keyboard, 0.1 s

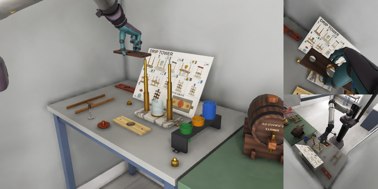R -61 212 1111, 0 100 0, 71 0 70, 52, tips 15 13 124, 24 80 126, 6 80 125, -10 43 56, -22 42 51. Base. Camera 526, -1 36 93, 100 4 0

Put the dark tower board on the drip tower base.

> d21 r3 s7 x15
